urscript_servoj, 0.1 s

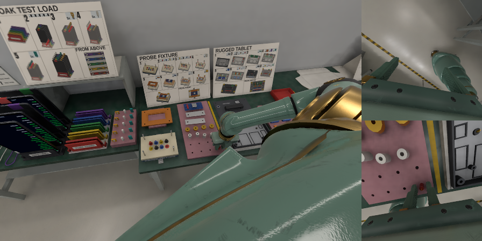R joints 3 73 -51 110 64 -62 89, 232 -399 18, 0 0 -100, -48 -88 0, 22. L joints -1 104 -19 116 113 -74 44, 322 471 254, 0 0 -100, 0 -100 0, 110. Torso joints 426. Base. Head -38 53. Camera 97 -45 679, 47 -37 -80, -62 -79 0
servoj([0.0441, 1.2689, -0.8943, 1.9246, 1.1092, -1.0741, 1.5571]) # right
rq_move(203) # right
servoj([-0.0226, 1.8095, -0.3328, 2.0260, 1.9722, -1.2887, 0.7750]) # left
rq_move(0) # left
set_torso([0.426])
set_base([0.000, 0.000, 0.0000])
set_head([-0.6644, 0.9329])

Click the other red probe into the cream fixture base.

servoj([0.0450, 1.2675, -0.8943, 1.9227, 1.1102, -1.0749, 1.5556]) # right
rq_move(254) # right
set_head([-0.6621, 0.9327])
